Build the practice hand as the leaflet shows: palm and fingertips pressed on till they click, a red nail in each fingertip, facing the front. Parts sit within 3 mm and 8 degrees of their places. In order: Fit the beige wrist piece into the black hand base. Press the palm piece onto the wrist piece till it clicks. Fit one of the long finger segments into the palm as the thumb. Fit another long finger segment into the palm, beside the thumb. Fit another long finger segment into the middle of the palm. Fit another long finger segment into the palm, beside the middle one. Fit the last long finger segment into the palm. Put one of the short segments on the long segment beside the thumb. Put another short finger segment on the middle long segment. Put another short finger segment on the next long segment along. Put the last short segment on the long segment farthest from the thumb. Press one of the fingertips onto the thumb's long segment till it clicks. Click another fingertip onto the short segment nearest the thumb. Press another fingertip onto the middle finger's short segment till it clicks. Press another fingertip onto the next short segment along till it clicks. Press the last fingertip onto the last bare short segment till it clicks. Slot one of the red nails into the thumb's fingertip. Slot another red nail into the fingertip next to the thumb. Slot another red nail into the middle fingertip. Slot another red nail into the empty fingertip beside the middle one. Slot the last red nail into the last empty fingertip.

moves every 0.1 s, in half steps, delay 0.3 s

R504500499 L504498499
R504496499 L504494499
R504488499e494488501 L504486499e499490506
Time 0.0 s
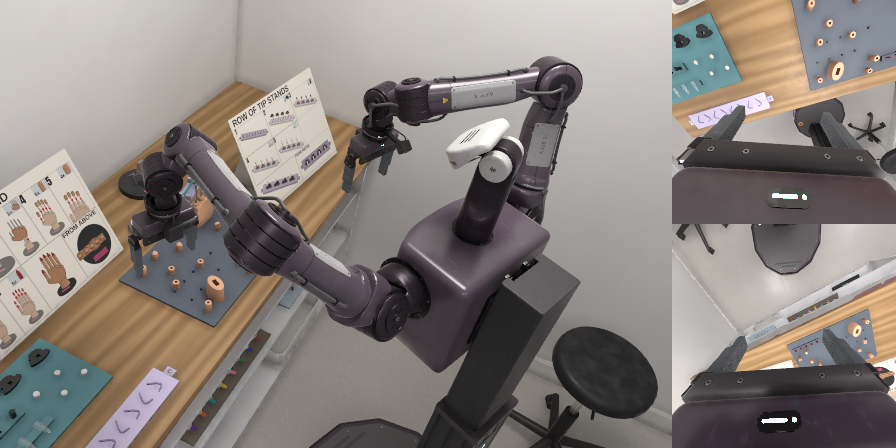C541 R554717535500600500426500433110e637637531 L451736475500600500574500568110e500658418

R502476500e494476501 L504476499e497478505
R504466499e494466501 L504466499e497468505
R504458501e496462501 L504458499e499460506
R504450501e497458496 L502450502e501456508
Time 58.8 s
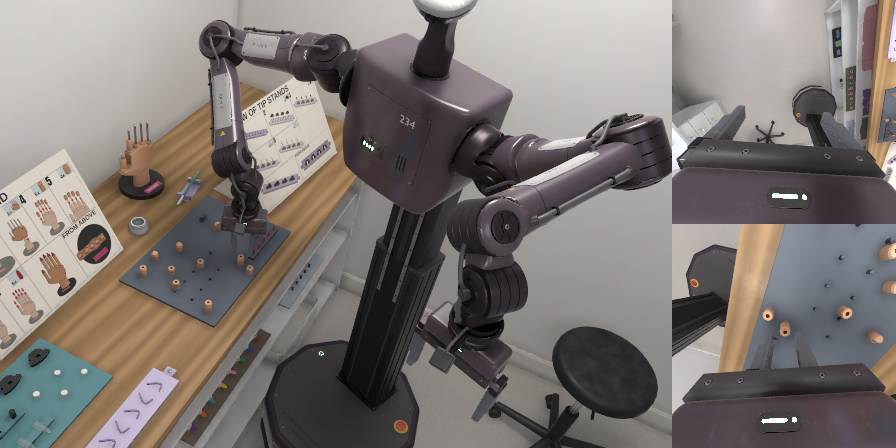C541 R487788539500600500400500498030e464675598 L570686378500600500429500570110e626608430

hold
R500514502
R500530502
R502534502
R502530502
R502522500
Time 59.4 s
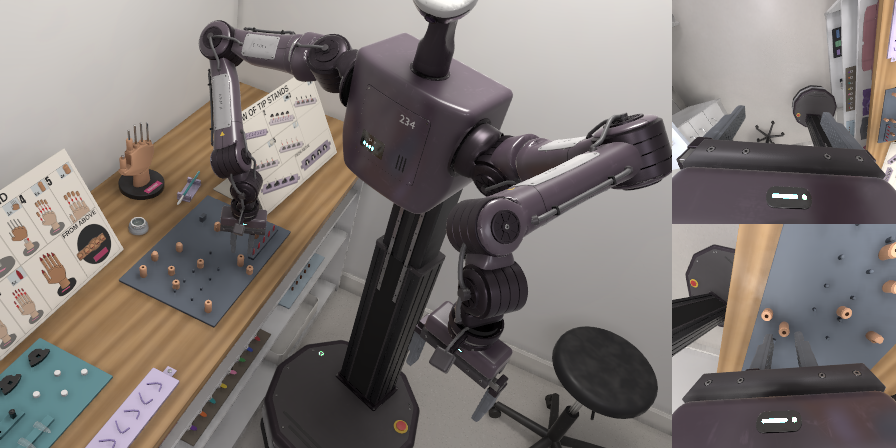C541 R486790540500600500400500498030e464676598 L570686378500600500429500570110e626608430

R502514500
R500506502
hold
hold
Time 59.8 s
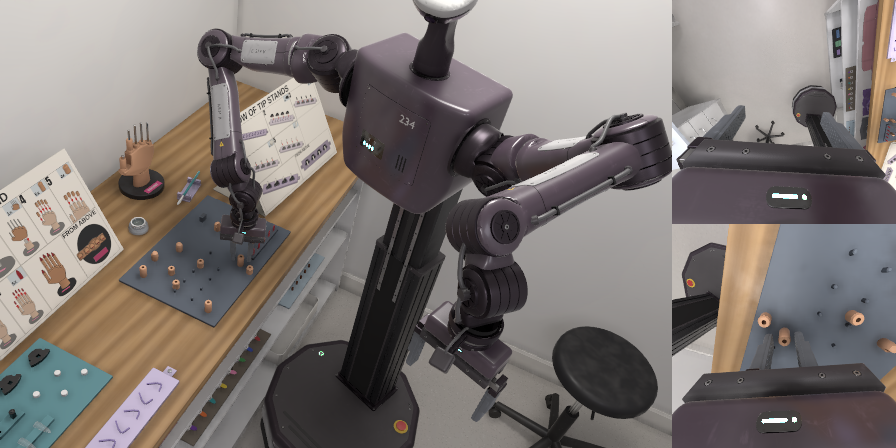C541 R486796539500600500400500498030e464679595 L570686378500600500429500570110e626608430

R502498502500500500470
hold
hold
hold
hold
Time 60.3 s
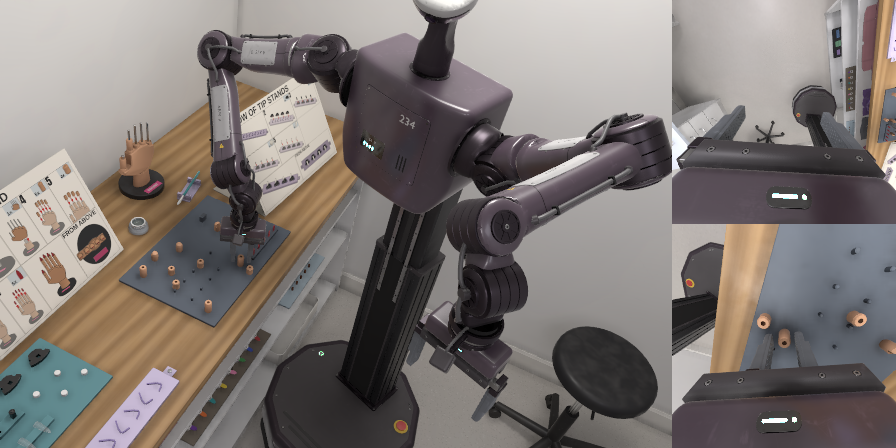C541 R486797540500600500400500498030e464680595 L570686378500600500429500570110e626608430

hold
hold
hold
R498482500
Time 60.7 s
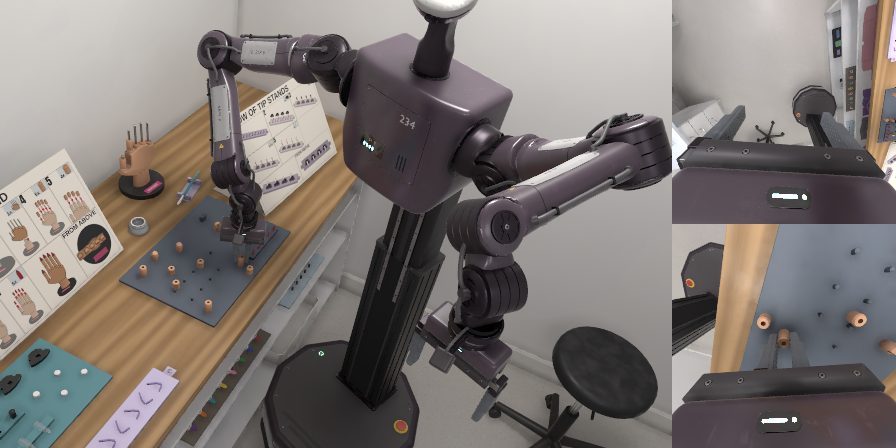C541 R486797540500600500400500498017e464680595 L570686378500600500429500570110e626608430

R492460500
R465446498500504500500
R436442498500506500500
R408448499500510500500
R386456501500514500500
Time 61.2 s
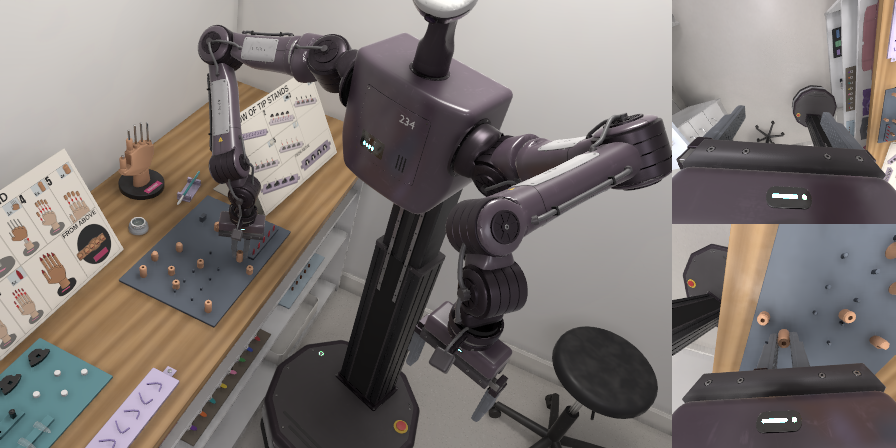C541 R484791539500600500400500498017e464677597 L570686378500600500429500570110e626608430

R377464507500514500500
R378468513500514500500
R380466523500516500500
R382464534500516502500
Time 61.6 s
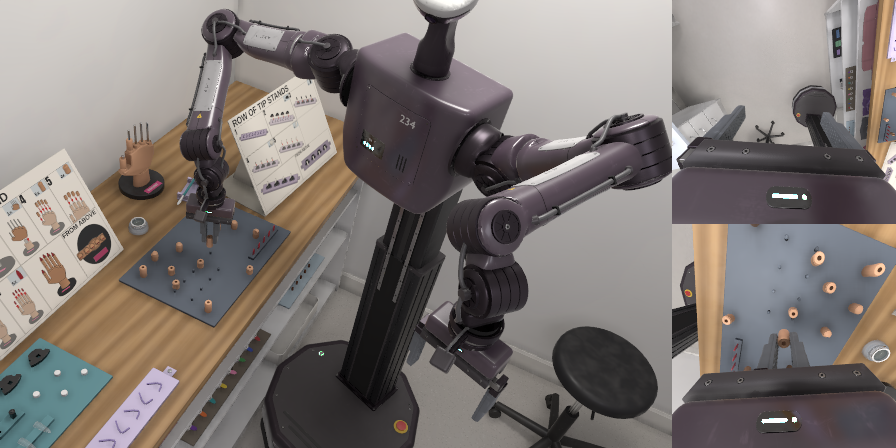C541 R462780539500600499400500507017e465670601 L570686378500600500429500570110e626608430

R389460549500516502500
R400456562500516502500
R412448575500516502500
R427444589502516500500
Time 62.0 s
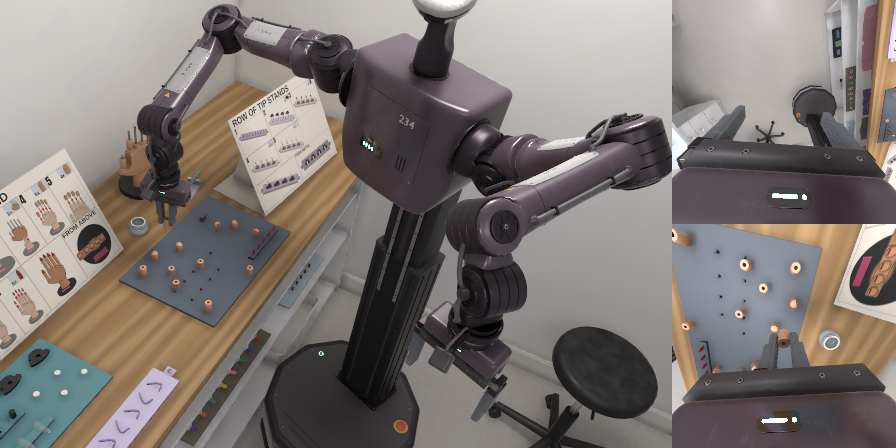C541 R435773545500600499402500519017e465667602 L570686378500600500429500570110e626608430

R440442595500514500500
R452440601500514502500
R463438607502516502500
R470438609500516500500
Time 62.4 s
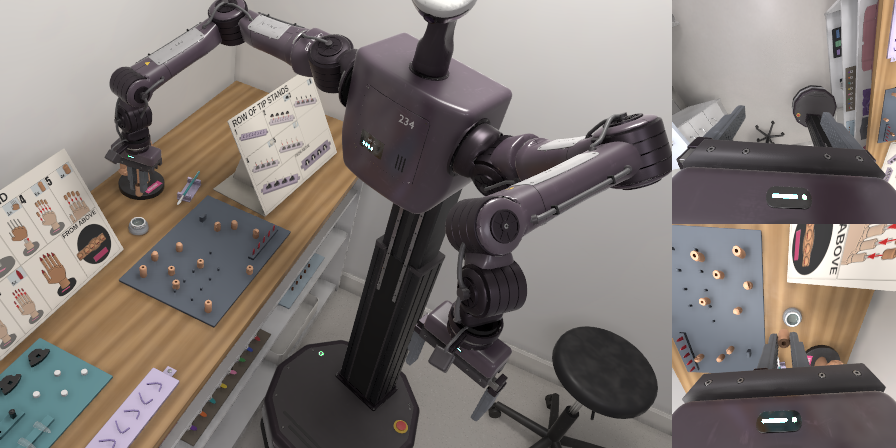C541 R416761562500600500405500531017e467664606 L570686378500600500429500570110e626608430

R478442610500514500500
R483446607502514500500
R489456594502510500500
R496470576500506500500
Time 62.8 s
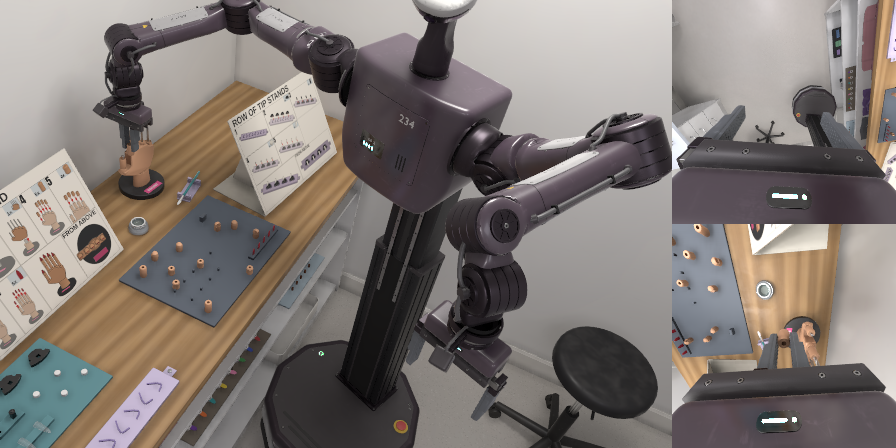C541 R407748586500600499409500542017e473659613 L570686379500600500429500570110e626608430

R498486553
R500500535502502502500
R503510518
R503512506
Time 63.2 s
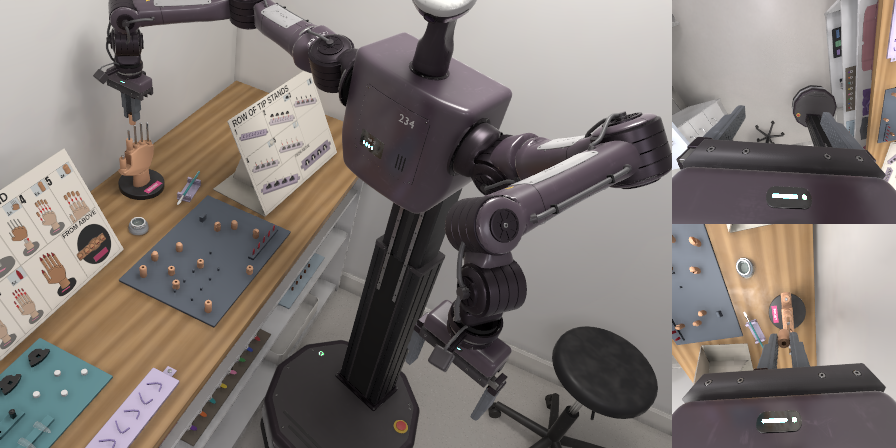C541 R405740606500600499412500548017e476657616 L570685379500600500429500570110e626608430

R504506499
R504500499
hold
hold
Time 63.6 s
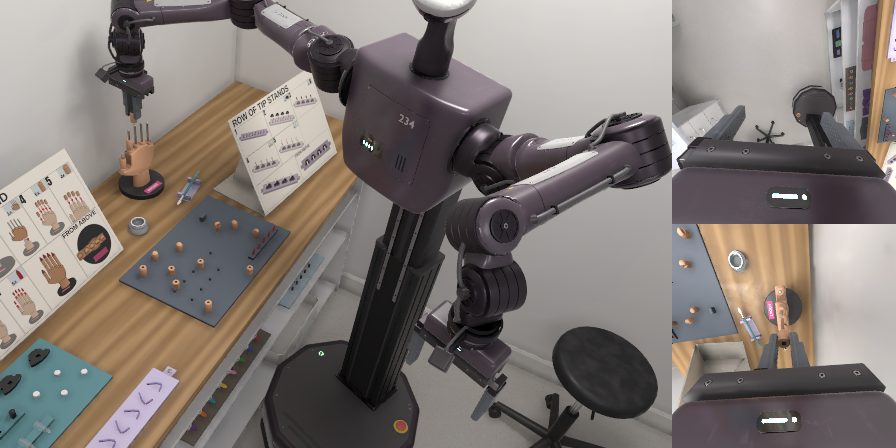C541 R404742609499600500413499549017e476657616 L570686378500600500429500570110e625608430

hold
hold
R504496499
R506496497
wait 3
R502502502498500498500
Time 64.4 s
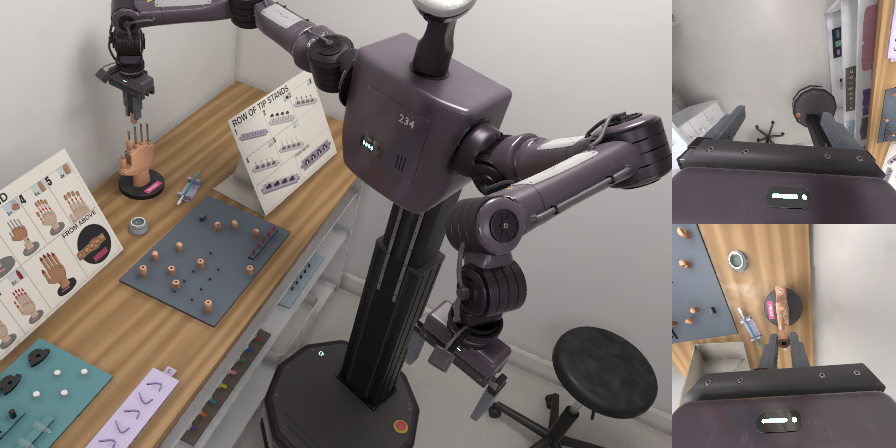C541 R405742609499600500413499549017e477657617 L570686378500600500429500570110e626608430

R504506501
R504508499
R504506499
R504506499
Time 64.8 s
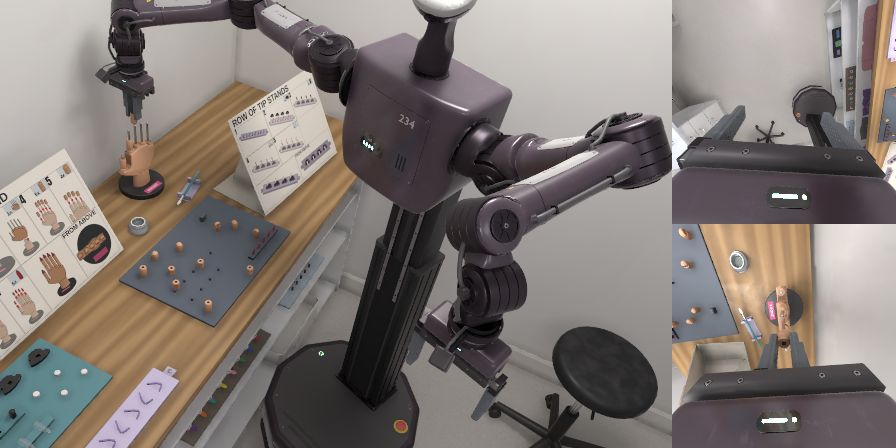C541 R405742609500600500413500549017e476657616 L570686378500600500429500570110e626608430

R504506501
R504506501
R504504499
R502502500
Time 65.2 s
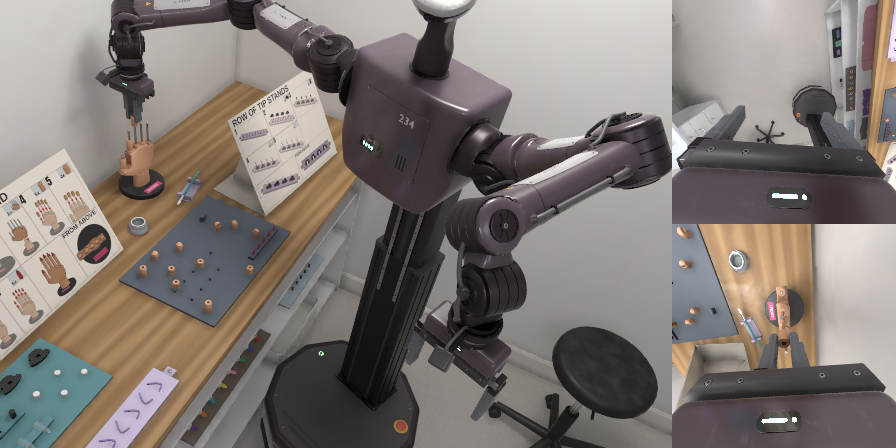C541 R405745609500600499413500548017e476657616 L570686378500600500429500570110e626608430

hold
hold
R504512501
R504528501
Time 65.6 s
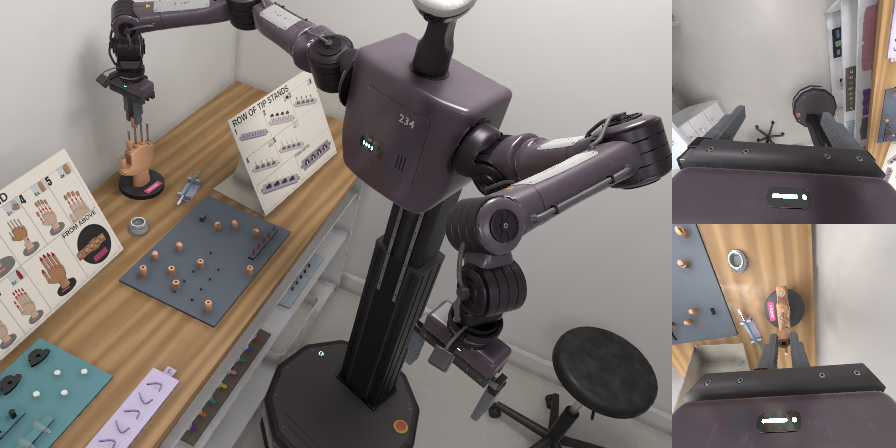C541 R405746609500600499413500549017e476657616 L570686378500600500429500570110e626608430

R502540502
R502544502
R504538501
R504528501
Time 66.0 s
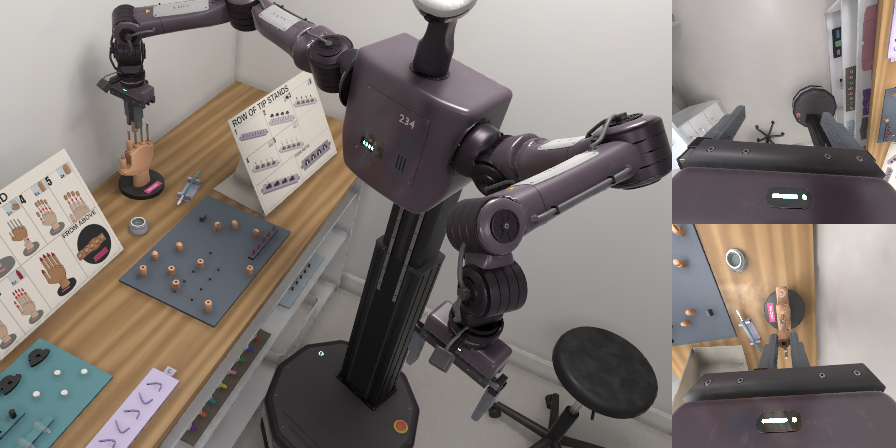C541 R405749609500600499413500549017e475658615 L570686378500600500429500570110e626608430

R504518501
R502510500500500500513
hold
R502500502
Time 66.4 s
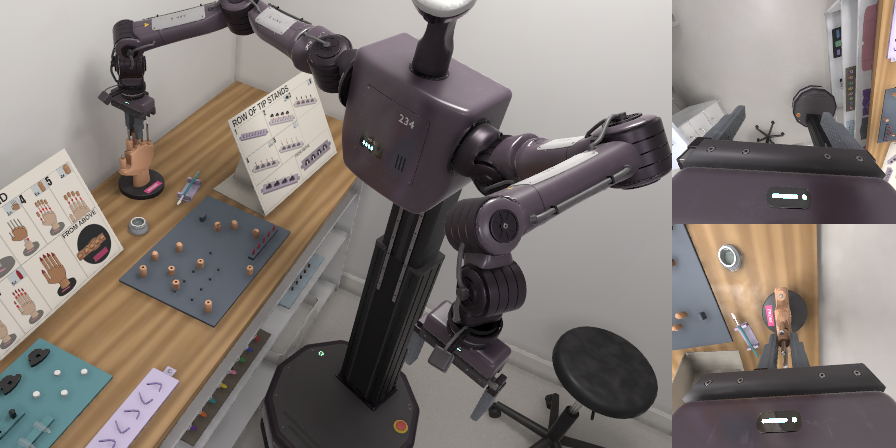C541 R405758609500600499413501548017e473659614 L570686378500600500429500570110e626608430

hold
hold
hold
hold
